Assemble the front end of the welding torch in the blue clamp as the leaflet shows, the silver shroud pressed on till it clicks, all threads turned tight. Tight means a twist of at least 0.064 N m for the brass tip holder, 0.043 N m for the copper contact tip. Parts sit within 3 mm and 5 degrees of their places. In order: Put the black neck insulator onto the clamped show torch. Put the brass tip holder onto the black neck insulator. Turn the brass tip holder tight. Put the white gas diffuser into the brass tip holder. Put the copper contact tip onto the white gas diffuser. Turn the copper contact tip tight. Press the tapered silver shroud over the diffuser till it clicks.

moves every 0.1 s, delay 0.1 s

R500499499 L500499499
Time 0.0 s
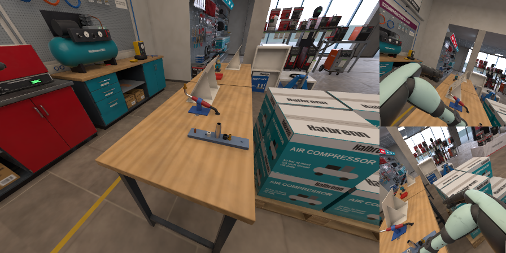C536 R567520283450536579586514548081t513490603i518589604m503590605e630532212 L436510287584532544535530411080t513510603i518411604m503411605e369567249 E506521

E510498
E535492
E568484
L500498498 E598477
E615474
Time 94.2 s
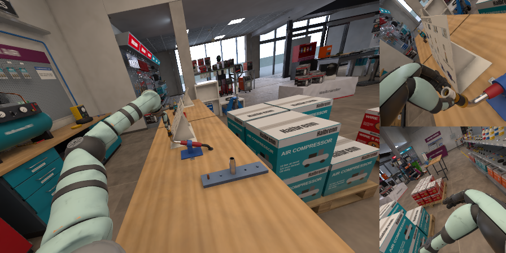C521 R587526225513536592597514481081t513490603i518589604m503590605e589538130 L459561411505600502508502400013t512475604i520448606m505449605e418537326 E547512

L500500499
hold
hold
Lt501499500i500501499
Lm499500500
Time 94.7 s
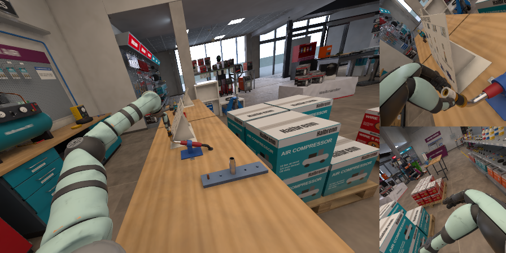C521 R587526225513536592597514481081t513490603i518589604m503590605e589538130 L459562411505600502508502400014t512475605i520448606m506449605e418537326 E547512

Lt500499500i500501500m499500500
Lt500500499i500500501m500499500
Lt500501500i500499500m501498500
Lt500502500i500498500m501498500
Lt500503500i500497500m500497500
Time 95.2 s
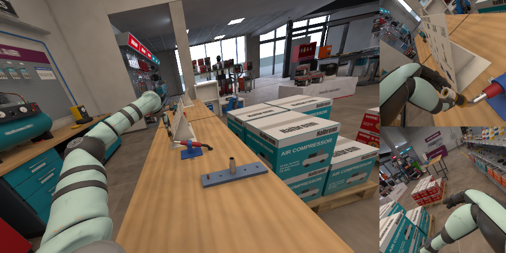C521 R587526225513536592597514481081t513490603i518589604m503590605e589538130 L459562411505600502508502400016t512477604i520447606m506448605e418537326 E547512

Lt500506500i500493500m500494500
Lt501510500i500489499m500489500
Li500490499m500490500
hold
Lt500502500i500498500
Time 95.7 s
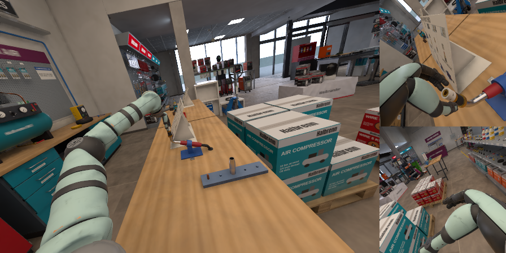C521 R587526225513536592597514481081t513490603i518589604m503590605e589538130 L459562411505600502508502400037t513486605i520435605m506436605e417537326 E547512

Lm500499500
hold
L500497498
hold
L500493499
L500489499
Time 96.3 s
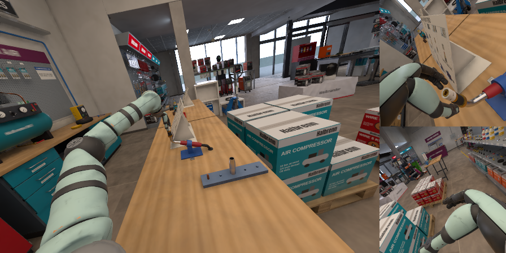C521 R587526225513536592597514481081t513490603i518589604m503590605e589538130 L459561411505600502508502400040t513487605i520434605m506435605e418537326 E547512

L500486498
L500483498
L499484499
L499488499
hold
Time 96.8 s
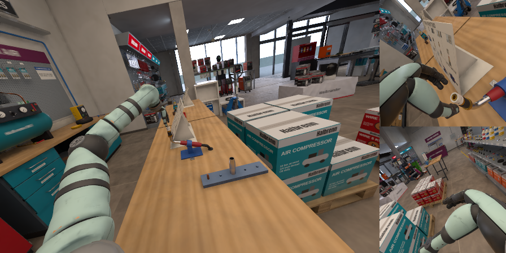C521 R587526225513536592597514481081t513490603i518589604m503590605e589538130 L459554411505600502508502400040t513487605i520434605m506435605e420536327 E547512

hold
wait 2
L500498498
L501497498
hold
L500498498
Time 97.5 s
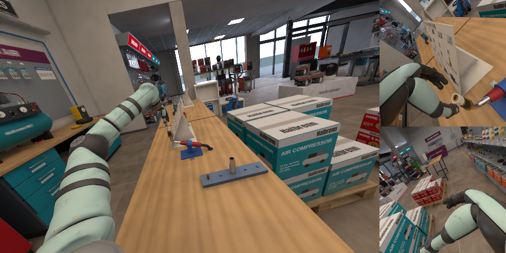C521 R587526225513536592597514481081t513490603i518589604m503590605e589538130 L459553410505600502508502400040t513487605i520434605m506435605e420536327 E547512

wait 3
Lt500502500i499496501m499503499
Lt500509501i497489501m499517490
Lt500517500i496482500m499524476
Lt500520499i495482498m500523465
Lt500515498i495488497m501512469
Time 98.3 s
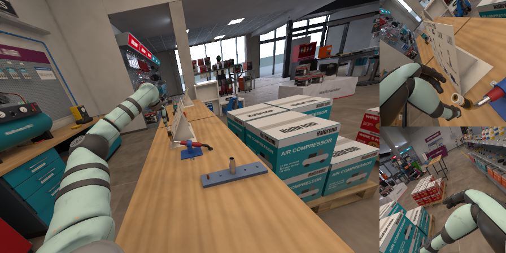C521 R587526225513536592597514481081t513490603i518589604m503590605e589538130 L459553410505600502508502400049t513499605i517419606m504456588e420536327 E547512

hold
hold
Lm500500497
Lm500500499
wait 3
L503491494505501501500t500491501i500505500
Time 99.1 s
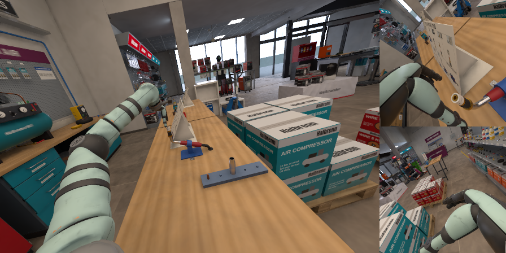C521 R587526225513536592597514481081t513490603i518589604m503590605e589538130 L459553410505600502508502400059t512511603i513415605m505463563e420536327 E547512

L506485489510502501500t500485501i500510500
L509486483513502501500t500485501i500510500
L513491478516502501500t500488500
L519497471516502500500t500488500i500507499
L524502465513503499500t500487500i500510500
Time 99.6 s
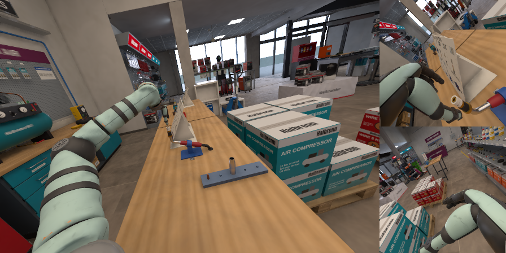C521 R587526225513536592597514481081t513490603i518589604m503590605e589538130 L464549403503597525504525403035t513493605i513427606m505463563e410533319 E547512

L527505462507503498500t500489500i500511500
L528508461502503498500t500495500i500509500
L528511462499503498500t500498499i500505499m500500499
L528513463497503498500t500501500i500502500m500501500
L527516463497503498500t500501500i500501500
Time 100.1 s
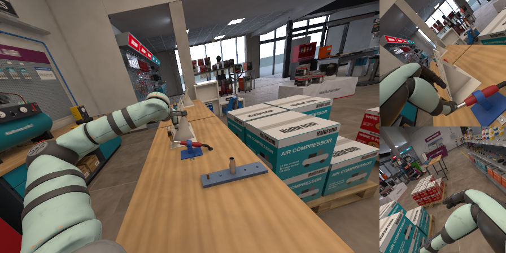C521 R587526225513536592597514481081t513490603i518589604m503590605e589538130 L479553383507594534500534406017t513482604i513440605m505463562e408532317 E547512

L526518464497503499500t500496499i500505499m500500499
L525521466495503499500t500498500i500502500m500499500
L524524468492503500500i500501500
L523527471489503503500t500495499i500504499m500500499
L521531475486503505500t500501500i499500500m500500501
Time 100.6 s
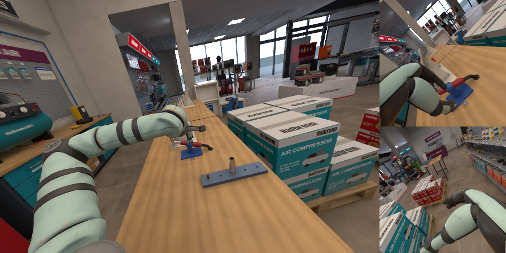C521 R587526225513536592597514481081t513490603i518589604m503590605e589538130 L493566364510596525495525403015t513480604i513442605m505463562e414535323 E547512

L517535479484502505500t500497500i500503500m500500499e523509517
L513538484486502506500t500501501i500499501m500500501e520508514
L508536490490502505500t500498500i500502500
L504531494494502502500t500501500i500499500
L501523497
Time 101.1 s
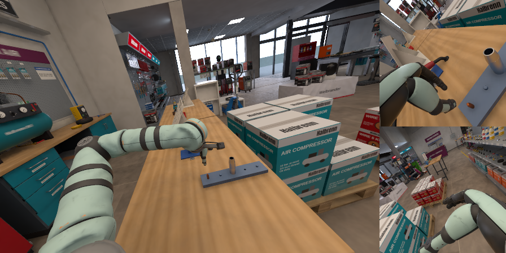C521 R587525225513536592597514481081t513490603i518589604m503590605e589537130 L500586354500600501490501400012t513478604i513444605m505464562e422540330 E547512

L499515499
L499507499500500500500
hold
hold
hold
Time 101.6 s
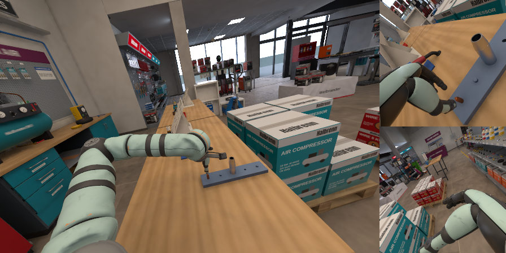C521 R587525225513536592597514481081t513490603i518589604m503590605e589538130 L501592354500600500489500401013t513479604i513443605m505463562e423541330 E547512

hold
hold
L499499500
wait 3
L498503500
L497508500
L498512499
L498515499
